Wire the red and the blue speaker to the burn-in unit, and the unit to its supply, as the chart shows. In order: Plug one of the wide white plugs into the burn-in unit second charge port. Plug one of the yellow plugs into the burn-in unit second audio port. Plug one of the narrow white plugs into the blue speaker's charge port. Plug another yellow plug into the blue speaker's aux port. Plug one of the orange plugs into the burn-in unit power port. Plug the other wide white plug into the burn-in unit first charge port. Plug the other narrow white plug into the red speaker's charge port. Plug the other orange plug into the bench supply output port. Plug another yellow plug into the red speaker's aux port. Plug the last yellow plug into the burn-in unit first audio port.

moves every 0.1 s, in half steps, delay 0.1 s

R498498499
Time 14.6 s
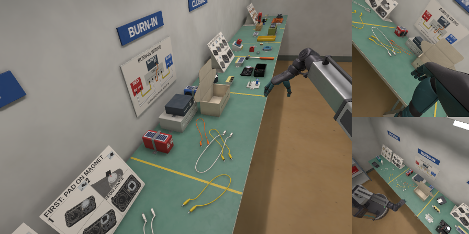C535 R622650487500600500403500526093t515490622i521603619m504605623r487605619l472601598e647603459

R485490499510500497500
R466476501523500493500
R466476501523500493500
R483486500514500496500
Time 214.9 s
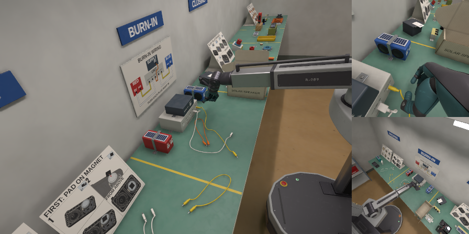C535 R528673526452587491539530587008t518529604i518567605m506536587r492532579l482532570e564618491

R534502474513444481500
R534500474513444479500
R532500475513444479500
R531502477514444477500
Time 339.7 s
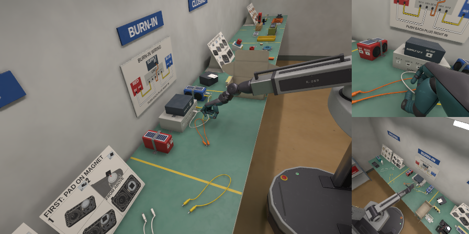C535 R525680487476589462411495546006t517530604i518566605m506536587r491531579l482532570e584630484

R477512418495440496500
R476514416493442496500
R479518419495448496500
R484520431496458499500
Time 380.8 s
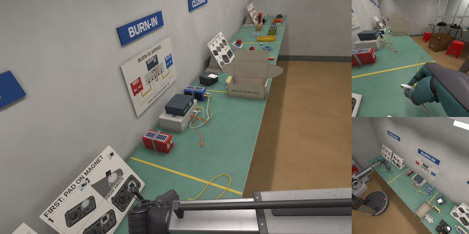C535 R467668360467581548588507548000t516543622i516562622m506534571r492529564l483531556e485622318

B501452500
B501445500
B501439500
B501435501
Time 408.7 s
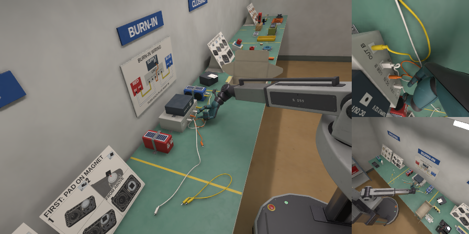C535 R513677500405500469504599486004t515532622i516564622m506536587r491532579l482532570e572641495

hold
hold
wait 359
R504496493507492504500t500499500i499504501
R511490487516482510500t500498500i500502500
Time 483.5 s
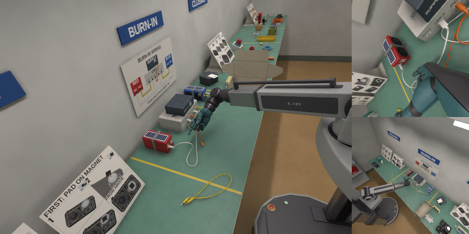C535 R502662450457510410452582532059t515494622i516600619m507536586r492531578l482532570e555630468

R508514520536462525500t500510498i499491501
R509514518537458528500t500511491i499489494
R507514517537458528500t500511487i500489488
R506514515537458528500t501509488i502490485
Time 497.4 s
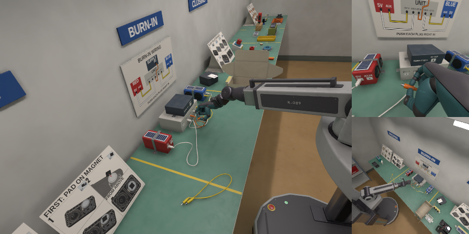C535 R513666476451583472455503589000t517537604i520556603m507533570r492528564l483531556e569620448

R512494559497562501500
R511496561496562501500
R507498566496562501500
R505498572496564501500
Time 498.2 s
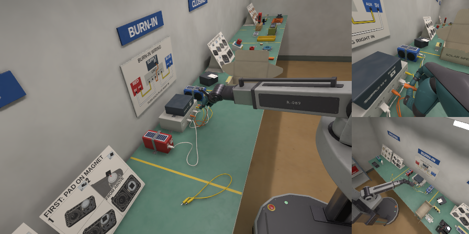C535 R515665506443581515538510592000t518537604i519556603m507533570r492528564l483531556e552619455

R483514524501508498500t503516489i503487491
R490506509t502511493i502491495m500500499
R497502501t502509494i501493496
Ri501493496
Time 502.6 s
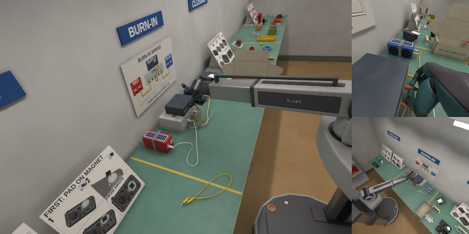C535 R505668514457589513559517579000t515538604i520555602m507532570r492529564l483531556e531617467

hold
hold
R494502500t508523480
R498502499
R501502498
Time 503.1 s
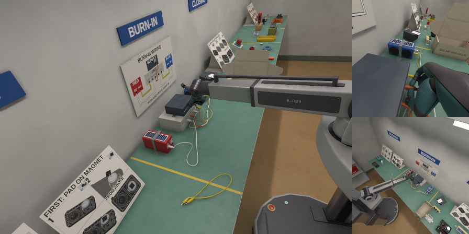C535 R504668515457589513559517579000t515538604i520555603m507532570r492529564l483531556e530617467

R503502497
hold
R503500499t506521483i503485490m500500499
Rt506520483
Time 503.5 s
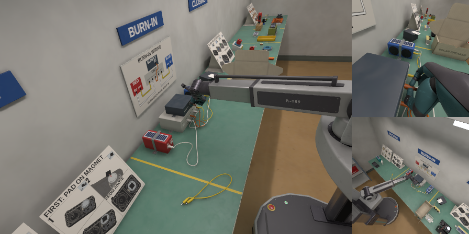C535 R505669514457589513558517580000t517538605i520555603m507532570r492529564l483531556e531616467

Rt506522480i504483488
Rt505519485i503486491r500500499
R500500500t502507496i501495498
Rt500499500i500501500r499500500
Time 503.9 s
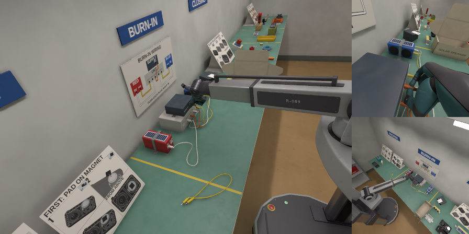C535 R505669514457589513558517580000t517538605i519555603m507532569r492529564l483531556e531616467

R504494499r499500500
R509486499t500499499r500500499
R514472496t500499499i500501500r500500499
R516462495t500497500i500504501m500500503r500500503l500500502
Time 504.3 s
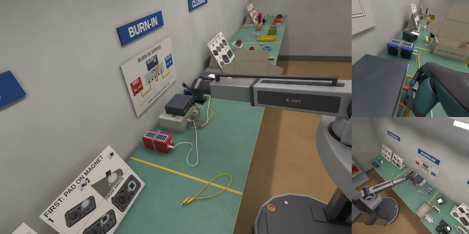C535 R506666514457589513558517580000t517536605i519557603m507532569r492529564l483531556e532615467

R526458492t500494500i499507502m500499507l500500508
R532456488i499506501m500503513r500501509l500500510
R525460489t500498499i499504501m500504513l500499508
R515470494m500503509r500501505l500501506
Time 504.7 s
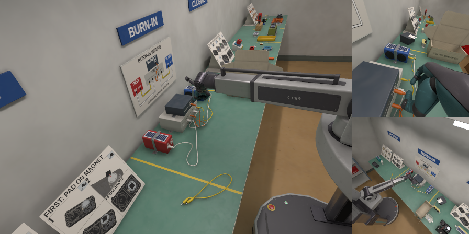C535 R513656511457589513558517579004t517530605i518564605m507534581r492529573l482531565e539606464

R504484499m500501503r500501503l500501505
Rm499501502r500501503l500502504
Rm499501502
R498500499r499501501l500501502
B499499500
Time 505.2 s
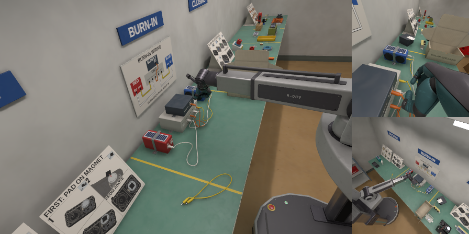C535 R514654511457589513558517579004t517531604i518564605m506536586r492531577l482532569e540604464

B495493500
B488483500
B482474500
B479471500
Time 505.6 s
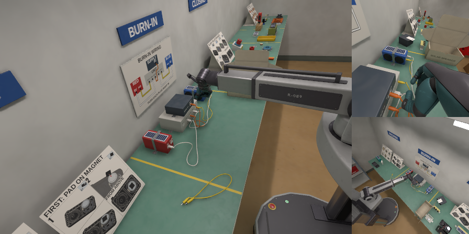C535 R518654515457589513558516579004t517531604i518564605m506536586r491531578l482532570e546604469

B481474500
B487482500
B494492500
hold
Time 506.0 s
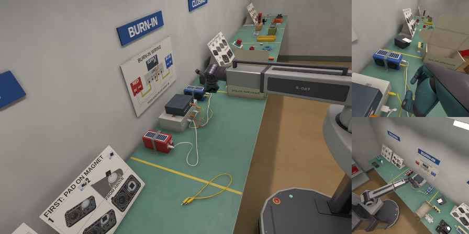C535 R528654523457589513558517579004t517531604i518564605m506536586r491531578l482532570e553604475

hold
hold
R496504482500496500500t500499500
R489508458500492500500i499501500
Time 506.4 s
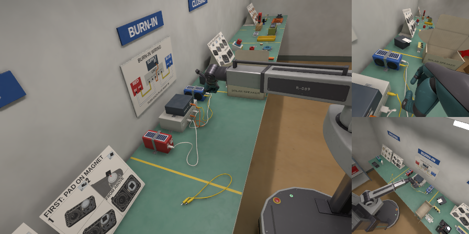C535 R527654522457589513558517580004t517531604i518565605m506536586r491531578l482532570e553604474

R483512433502488501500
R477516418503484499500i500501500
R474518402503480499500
R473520394502476501500
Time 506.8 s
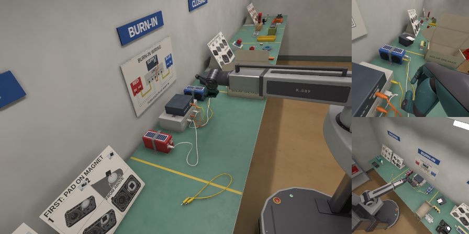C535 R523657507456589510550515585006t517530604i518566605m506536587r491531578l482532570e554607458

R473520389504472501500
R471520387504470499500
R469522386503468499500
R471520388502466501500
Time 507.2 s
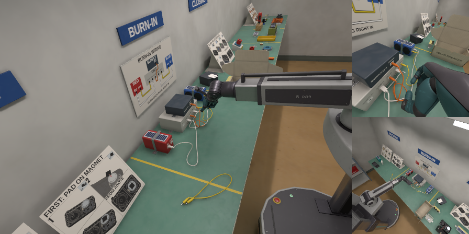C535 R518661485455589505534512593006t517530604i518566605m506536587r491531578l482532570e555610443

R471520388502464501500
R471520388503464499500
R471520388504464499500
R473522389504464501500
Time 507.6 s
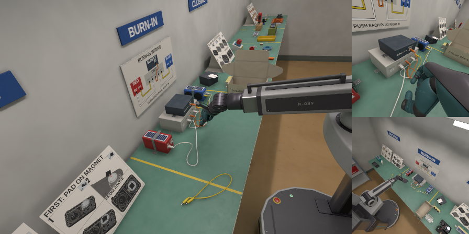C535 R511665457456590495506509599006t517530604i518566605m506536587r491531578l482532570e558615421

R471522388502464501500
R471522388503464499500
R471522388503464499500
R471522388502464501500
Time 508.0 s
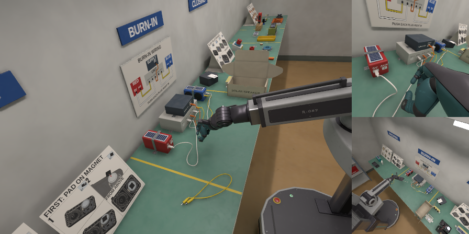C535 R505670433458590487480505598006t517530604i518566605m506536587r491531578l482532570e558619406

R471524388502466501500
R471524388502466501500
R471524388503468499500
R471526388503470499500
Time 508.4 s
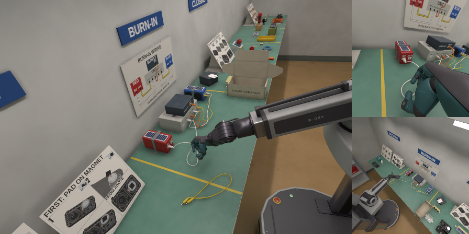C535 R499675408463591480456502590006t517530604i518566605m506536587r491531578l482532570e556624391

R470528390502472501500
R471528395502474501500
R475528407500478500500
R482528424500484500500
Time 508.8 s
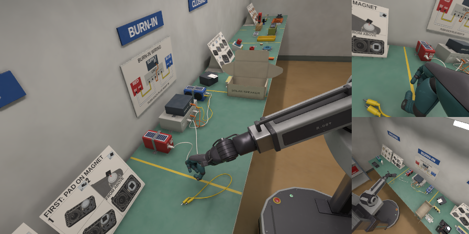C535 R493681384467591476440500580006t517530604i518566605m506536587r491531578l482532570e552629377

R487526447498490499500
R490524467498494499500
R494516485
hold
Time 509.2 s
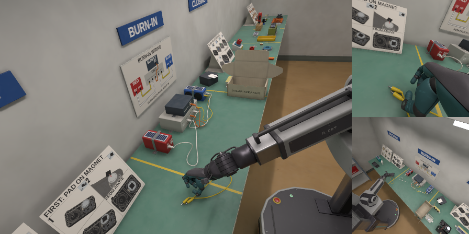C535 R491687373469591473434500575006t517530604i518566605m506536587r491531578l482532570e550633371

hold
hold
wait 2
R499498504
hold
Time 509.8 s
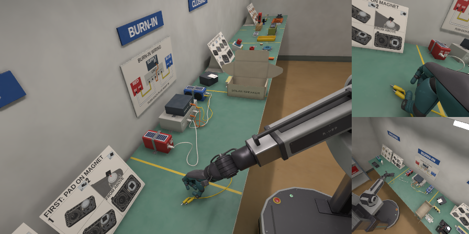C535 R491687373469591473434500575006t517530604i518566605m506536587r491531578l482532570e550633371

R499500504
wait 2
R498506493499504502500
R500514483496510505500
R500520475494514506500
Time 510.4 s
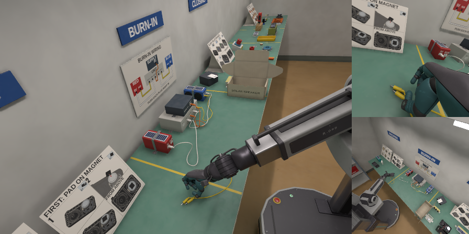C535 R491687372468591473436500577006t517530604i518566605m506536587r491531578l482532570e550635369

R498524474493516508500
R498524480496512507500
R500522487497508503500
R502520494
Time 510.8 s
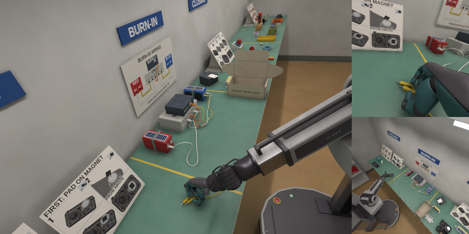C535 R490692367461588473443499582006t517530604i518566605m506536587r491531578l482532570e551639365

R501516498
R501512496500500500500
R504508495
R506508494
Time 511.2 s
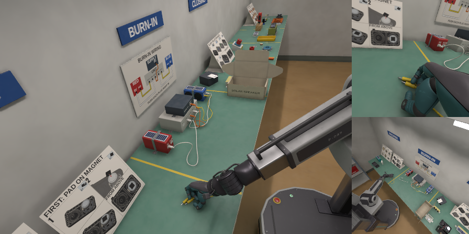C535 R491695366460588474445500583006t517530604i518566605m506536587r491531578l482532570e551642363

R505508491
R504508493i499498500
hold
Ri499496500
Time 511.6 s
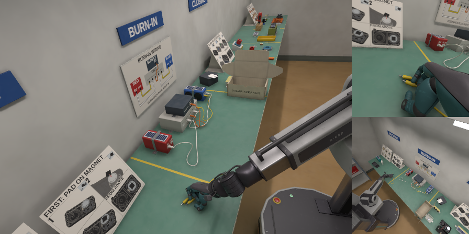C535 R492695365459588474445499583008t517530604i518569605m506536587r491531578l482532570e552643362

Ri499495500
R501508498
R497508501i500494500
R497508503i500493500
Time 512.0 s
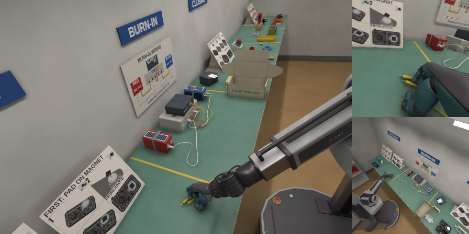C535 R492695365460588474445499583007t517530604i517569605m506536587r491531578l482532570e552643362

R496508505
R494510504i500495501
hold
hold
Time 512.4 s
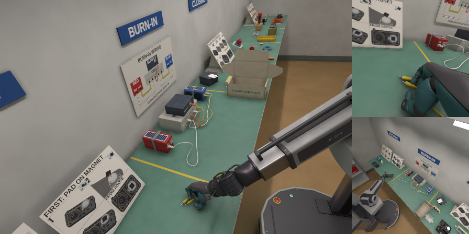C535 R491696366460588474445499583005t517530604i518563604m506536586r491531578l482532570e551643363

hold
R504504493i499499501
R508502490i499500502
R508500488
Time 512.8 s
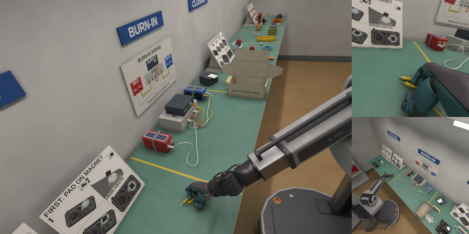C535 R491695366460588474445499583005t517530604i518563605m506536586r491531578l482532570e551643363

R506498489i499501501
R505496491i500502499
R506496494
R503496497
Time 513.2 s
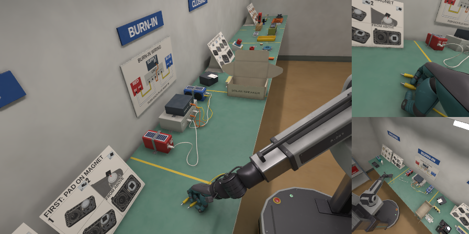C535 R493695363460588474445500583005t517530604i518565606m506536587r491531578l482532570e553642360

R500492500
R496490505
R494490511
R491494514
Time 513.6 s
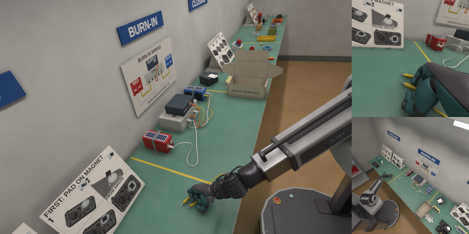C535 R493693363460588474445500583006t517530604i518565605m506536587r491531578l482532570e553640361

R491498514
R494500511
hold
hold
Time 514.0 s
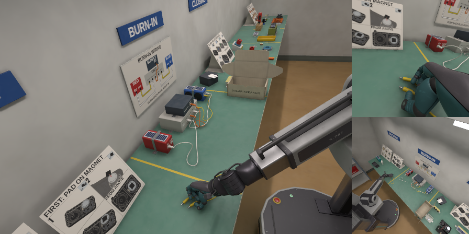C535 R492693365460588474445500583006t517530604i518565605m506536587r491531578l482532570e552640362

hold
R501508498
R501514496500502500500
R499518497
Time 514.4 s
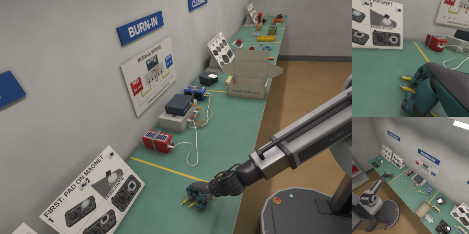C535 R492694364460588474445500583006t517530604i518565605m506536587r491531578l482532570e552641362

R496518499
hold
R497504501
hold
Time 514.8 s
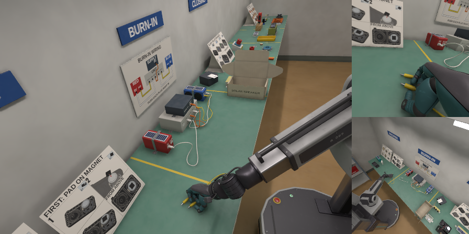C535 R492696364460588474445499584005t517530604i518565605m506536587r491532578l482532570e551643361

hold
Ri499501500
hold
R499506502t500503500i500497500
Rt500505500i500496500
hold
Ri501496499
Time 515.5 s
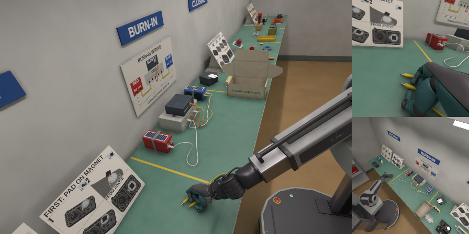C535 R492696364460588474445499584001t518533604i518563604m506536587r491532578l482532570e551643361

Ri501496499
Rt500502500i501496499
Rt499502500i500496499
Rt499503500i500496499
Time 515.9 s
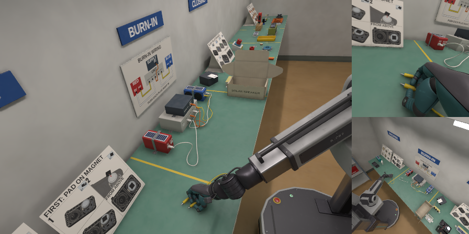C535 R492696364460588474445499584000t518535603i519558603m506536587r491532578l482532570e551643361

Rt500501500i500498500
Rt500505498i501495498m501499497r501499497l501499498
R497506501t500508496i501492495m501498496r501499496l502499496
Rt500508496m500498496
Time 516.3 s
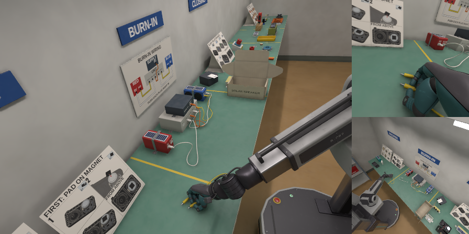C535 R492696364460588474445499584000t518536603i519557604m506535585r491532578l482532569e551643361

Ri502492495m500498496r500499496l502499496
Rt501508496m500498496r500499496l501499496
Rm500499496r500499496l501499496
Rt500508496m500499496r500499496l501499496
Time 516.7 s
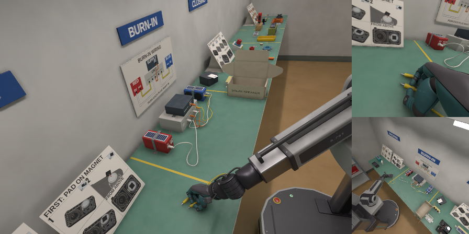C535 R492696364460588474445499584000t518537604i520556603m507533580r491531574l484531564e551643361

Rm500499496r500499496l501500497
R497502503t501511494i501490494m500499496r500499496l500500497
R497492503t501512493i501489493m500499496r500499496
R499478502m500500496r500499496l500500498
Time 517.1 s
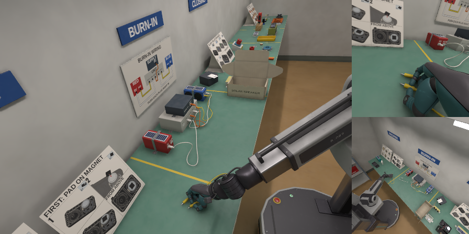C535 R492696364460588474445500584000t518537604i519556603m507532575r491530570l484530559e551643361

R499462502t501509495i502492496r500499496
R499446502t500506497i501495498m500500497r500500496l500501499
R499434502i500495497m500501498r500500496l500501499
R499436504m500501498r500500496
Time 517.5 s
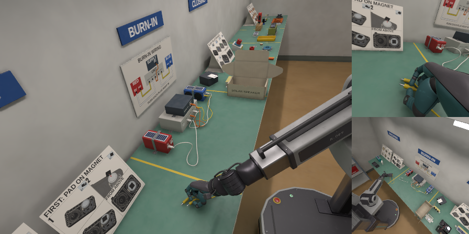C535 R492687363460588474446500584000t517537605i521556603m507532571r491530567l484531557e552634361

R499448504t501507496
R499468502t501508495i501493496
R497486501t501506496i501495497
hold
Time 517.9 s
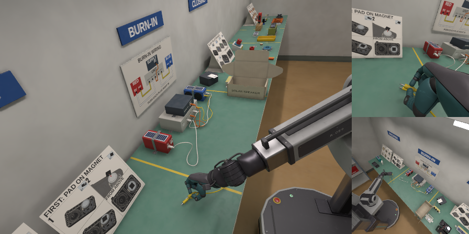C535 R492677364460588474445500584000t517537605i519556603m507533570r492529565l483531556e553627361

R499500502
hold
hold
R501500522500504500500
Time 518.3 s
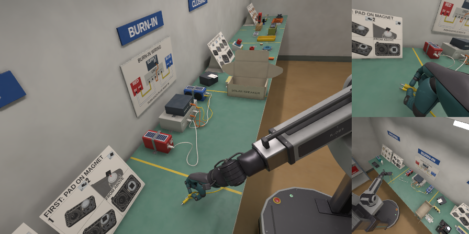C535 R492677363460588474446500584000t517537604i519556603m507533570r492529565l483531556e553627361

R504502544500508500500
R508502564502512501500
R509502577504516501500
R513502591506520502500
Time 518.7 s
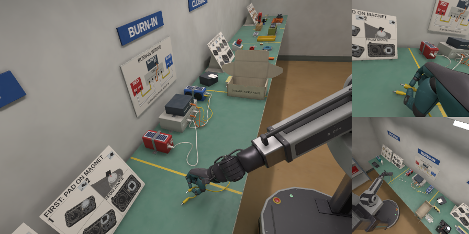C535 R493677372458588477450499587000t517537604i519556603m507533570r492529565l483531556e553627366

R516502603506524502500t501507496i502493496
R515502609508530503500t501508495i502492495
R515500609508532501500t501510494i501491494
R515500609508534501500t501511493
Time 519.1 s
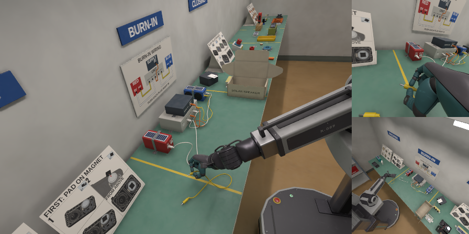C535 R496678396453588490469494595000t517537605i522555603m507533570r492529565l483531556e555629379

R514502608509534503500t501512492i498490493
R513504610509534503500t502513491
R513504610510536501500
R513504610510536501500t504514491i499490493
